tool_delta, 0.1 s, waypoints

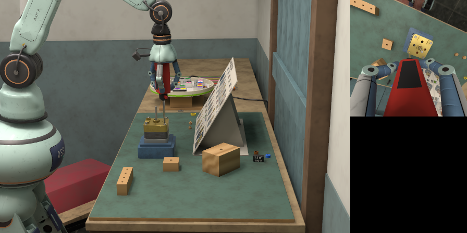R -47 437 1751, 1 100 0, 24 0 97, 38, tips 0 -27 145, 28 15 146, -17 13 145. Base. Camera 693, -1 29 96, 100 2 0

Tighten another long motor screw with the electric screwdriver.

R499500498500500486486t500540473i448475455m539471457 B500500500
